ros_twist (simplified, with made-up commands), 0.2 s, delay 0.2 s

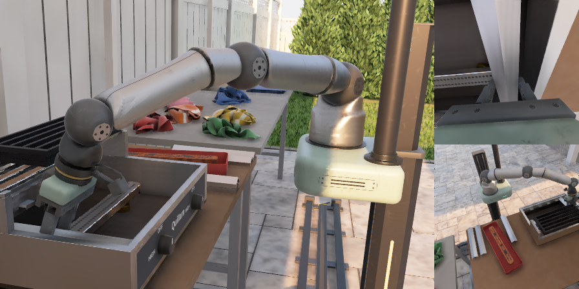R 540 594 72, 34 -1 -94, 2 100 0, 50. Camera 111 1259 441, 20 -95 -26, -98 -21 3

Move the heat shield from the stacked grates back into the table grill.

twist: {linear: {x: 0.000, y: 0.000, z: -0.002}, angular: {x: 0.00, y: 0.00, z: 0.00}}
gripper: {position: 0.039}
